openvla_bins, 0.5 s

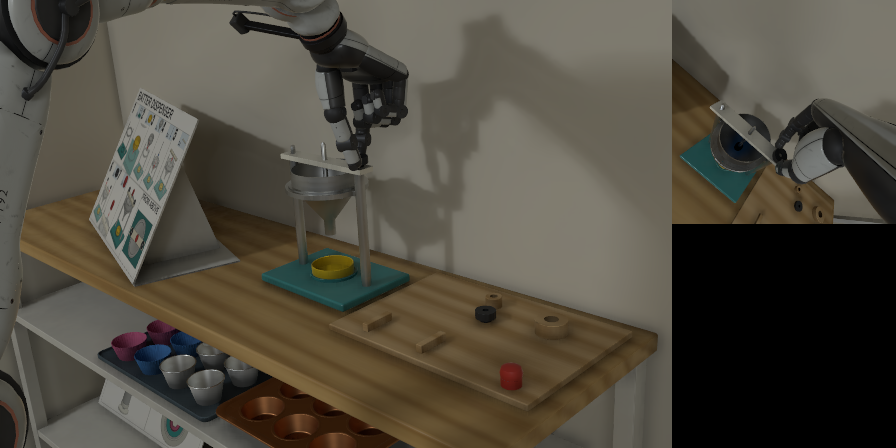R 31 -108 1238, 9 94 33, 60 -31 74, 8, tips 11 46 178, 31 86 179, 9 63 99, -14 59 89, -30 57 80. Camera 539, -8 -94 -33

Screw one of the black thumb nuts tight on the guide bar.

128 128 128 128 128 128 22 128 113 130 123 143 132 128 128 128 128 128 128 128 128 128
